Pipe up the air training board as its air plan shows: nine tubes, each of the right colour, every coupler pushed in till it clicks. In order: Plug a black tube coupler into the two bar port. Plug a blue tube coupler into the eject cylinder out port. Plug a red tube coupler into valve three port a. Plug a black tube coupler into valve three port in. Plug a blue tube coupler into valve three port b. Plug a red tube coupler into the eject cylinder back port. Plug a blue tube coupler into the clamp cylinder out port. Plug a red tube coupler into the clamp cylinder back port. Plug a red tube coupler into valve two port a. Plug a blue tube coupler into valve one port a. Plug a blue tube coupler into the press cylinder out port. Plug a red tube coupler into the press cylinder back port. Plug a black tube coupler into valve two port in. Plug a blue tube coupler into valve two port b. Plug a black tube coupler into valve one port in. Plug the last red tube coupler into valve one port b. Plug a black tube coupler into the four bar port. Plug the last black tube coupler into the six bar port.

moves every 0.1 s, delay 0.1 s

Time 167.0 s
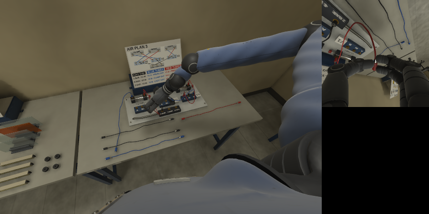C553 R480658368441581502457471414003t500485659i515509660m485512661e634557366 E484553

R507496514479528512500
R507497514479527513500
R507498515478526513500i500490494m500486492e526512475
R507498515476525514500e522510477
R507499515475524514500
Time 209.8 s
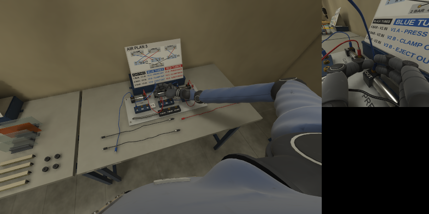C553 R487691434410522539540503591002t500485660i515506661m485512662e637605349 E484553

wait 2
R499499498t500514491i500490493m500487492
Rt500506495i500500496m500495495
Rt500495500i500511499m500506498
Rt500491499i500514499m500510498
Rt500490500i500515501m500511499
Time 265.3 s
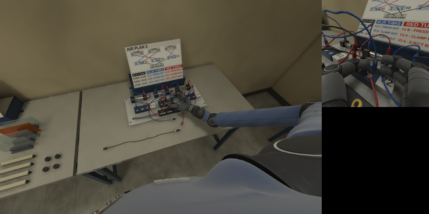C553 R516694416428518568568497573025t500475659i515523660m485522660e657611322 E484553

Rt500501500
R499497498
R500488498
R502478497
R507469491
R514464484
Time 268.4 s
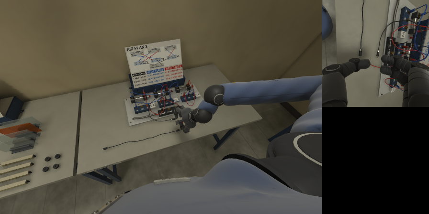C553 R526677355475588540470454584024t500476659i515523660m485523660e658585337 E484553

R498509497492501489500
R497509496492501489500e458499540
R496508496493500489500e457488541
R496508495492500489500e456478541
R496513495490501487500e452473543
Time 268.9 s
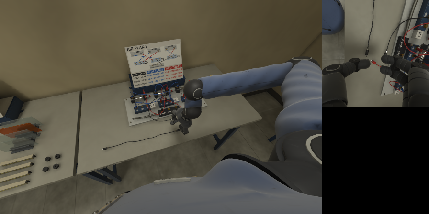C553 R526683353491595528462470588024t500476659i515523660m485523660e637586358 E484553

R496524494488502485500e442476542
R496531494487502485500e444488533
R497531495491502489500e461499520
R498528495496502495500e477497512
R500522496e486491508
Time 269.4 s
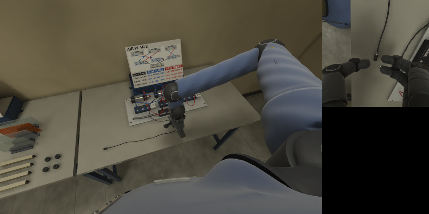C553 R526697350512599512459494591024t500476659i515523660m485523660e611578376 E484553

R500514498e492490505
R499506498e499493502
Re503498499
hold
hold
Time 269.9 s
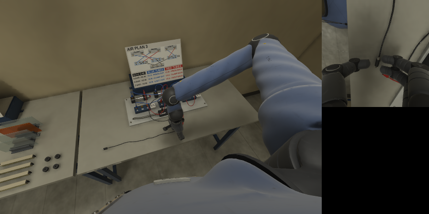C553 R525703350513599511460495592024t500476659i515523660m485523660e604575380 E484553

hold
hold
hold
R500499499
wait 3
R499500499
R499502500e500495501
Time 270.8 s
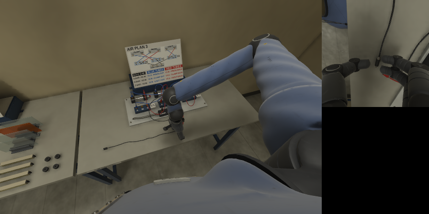C553 R525703350512599511460495592024t500476659i515523660m485523660e605575379 E484553

R499503501500501500500e498492502
R499502502e499490502
R500502502e502494500
R500502502e505499498
R501502502500501500500
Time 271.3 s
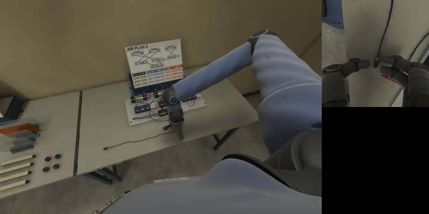C553 R525705351513599511461495592024t500476659i515523660m485523660e603571381 E484553

R501502502
R500503501
R499503500
R499503499
R499504499
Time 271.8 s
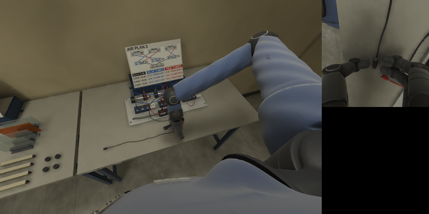C553 R526707352513599511462495592024t500476659i515523660m485523660e603572380 E484553

R499504499
R499503499
R500503499
R500498499i500500501
hold
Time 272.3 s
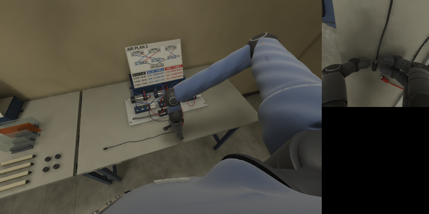C553 R526709352512599511462495592024t500476658i515523659m485523660e604574380 E484553

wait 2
R499499498
hold
Rt500505500i500495500m500495500
hold
Ri500495500m500495500
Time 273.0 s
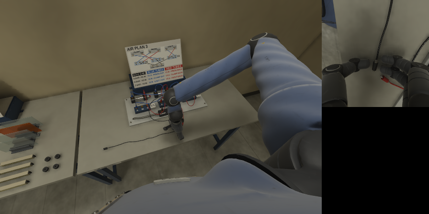C553 R526709352512599511462495592022t500477659i515522660m485522660e603574380 E484553

Rt500503500i500495500m500495500
Rt500503500i500495500m500495500
Rt500503500i500495500m500495500
Rt500504500i500495500m500495500
Rt500504500i500495500m500495500
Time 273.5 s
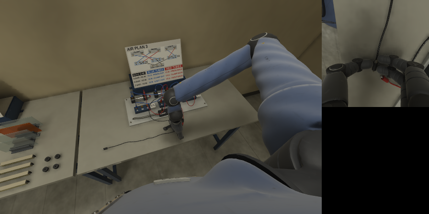C553 R526709352513599511462495592008t500483659i515514660m485514660e603574380 E484553

Rt500499500i500495500m500499500
R500500499i500495500
Rt500504498i500497499m500496498
hold
Rt500505498i500499499
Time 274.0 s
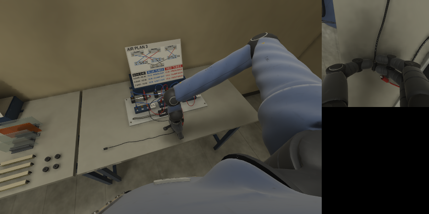C553 R526709353512599511462495592005t500483659i515509660m485511660e604574380 E484553

R499501499t500505498m500496498
hold
Rt500506498i500497499m500495498
hold
Rt500506496i500497498m500494497
hold
